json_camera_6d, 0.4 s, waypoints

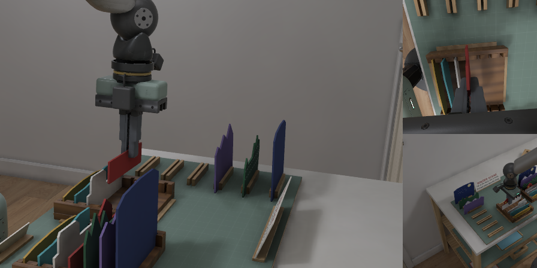R -122 26 1001, -6 97 23, 96 12 -24, 2. Base. Camera 413, 5 -96 -28
{"arm": {"position": [-0.122, 0.026, 1.001], "rotation": [0.265, -0.209, 0.941, 0.962, 0.120, -0.244], "gripper": 0.002}, "base": [0.000, 0.000, 0.000]}

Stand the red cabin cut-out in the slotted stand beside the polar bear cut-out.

{"arm": {"position": [-0.134, 0.046, 0.981], "rotation": [0.272, -0.195, 0.942, 0.960, 0.126, -0.251], "gripper": 0.000}, "base": [0.000, 0.000, 0.000]}
